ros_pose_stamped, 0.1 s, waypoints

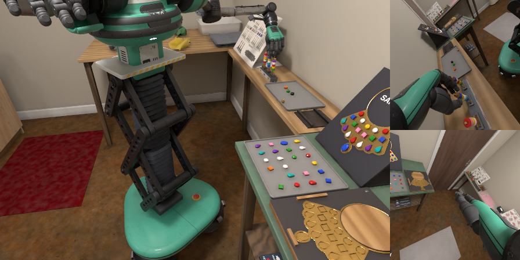R 342 -377 1263, 0 0 -100, 100 0 0, 30, tips 55 104 74, 27 143 97, 5 153 102, -18 145 97, -40 123 85. L 109 687 919, 0 0 -100, -83 57 0, 19, tips 15 -29 125, 21 -62 126, 4 -63 125, -13 -57 122, -28 -59 110. Base. Camera 799 -507 1334, -62 57 -55, 70 72 -4
right_pose: {position: {x: 0.3423, y: -0.3770, z: 1.2631}, orientation: {x: -0.707, y: -0.707, z: 0.000, w: 0.002}}
right_gripper: {position: 0.0295}
right_thumb: {thumb_x: 0.0552, thumb_y: 0.1037, thumb_z: 0.0744}
right_index: {index_x: 0.0266, index_y: 0.1431, index_z: 0.0972}
right_middle: {middle_x: 0.0045, middle_y: 0.1533, middle_z: 0.1022}
right_ring: {ring_x: -0.0176, ring_y: 0.1447, ring_z: 0.0973}
right_little: {little_x: -0.0398, little_y: 0.1226, little_z: 0.0854}
left_pose: {position: {x: 0.1087, y: 0.6871, z: 0.9188}, orientation: {x: 0.466, y: -0.885, z: -0.001, w: 0.000}}
left_gripper: {position: 0.0190}
left_thumb: {thumb_x: 0.0148, thumb_y: -0.0287, thumb_z: 0.1247}
left_index: {index_x: 0.0206, index_y: -0.0623, index_z: 0.1258}
left_middle: {middle_x: 0.0042, middle_y: -0.0631, middle_z: 0.1254}
left_ring: {ring_x: -0.0125, ring_y: -0.0572, ring_z: 0.1216}
left_little: {little_x: -0.0281, little_y: -0.0589, little_z: 0.1096}
base: {forward: 0.0000, left: 0.0000, turn_left: 0.000}

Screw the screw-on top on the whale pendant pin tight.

right_pose: {position: {x: 0.3415, y: -0.3774, z: 1.2629}, orientation: {x: -0.707, y: -0.707, z: 0.000, w: 0.000}}
right_gripper: {position: 0.0288}
right_index: {index_x: 0.0267, index_y: 0.1432, index_z: 0.0971}
right_middle: {middle_x: 0.0045, middle_y: 0.1537, middle_z: 0.1011}
right_ring: {ring_x: -0.0178, ring_y: 0.1444, ring_z: 0.0978}
right_little: {little_x: -0.0400, little_y: 0.1235, little_z: 0.0844}
left_pose: {position: {x: 0.1073, y: 0.6886, z: 0.9193}, orientation: {x: 0.662, y: -0.749, z: -0.005, w: 0.000}}
left_gripper: {position: 0.0259}
left_thumb: {thumb_x: 0.0149, thumb_y: -0.0251, thumb_z: 0.1246}
left_index: {index_x: 0.0204, index_y: -0.0669, index_z: 0.1258}
left_middle: {middle_x: 0.0042, middle_y: -0.0667, middle_z: 0.1254}
left_ring: {ring_x: -0.0126, ring_y: -0.0662, ring_z: 0.1216}
left_little: {little_x: -0.0278, little_y: -0.0693, little_z: 0.1097}
